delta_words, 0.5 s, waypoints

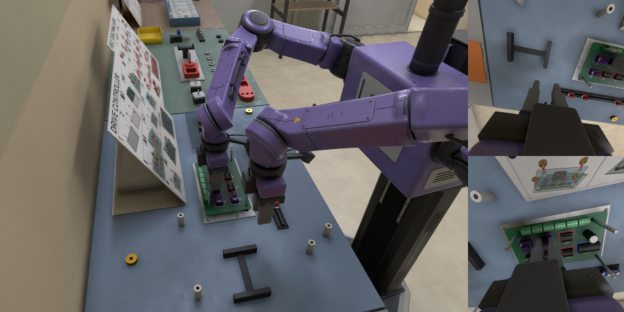R -32 649 667, 0 100 -1, -22 1 98, 13. L 75 564 492, 0 100 0, -23 0 97, 27. Base. Camera 696, 2 64 77, 100 -3 0

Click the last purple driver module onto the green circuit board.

R down 8 away 1 tipaway 0 close 13 L left 1 tipaway 0 B500500500
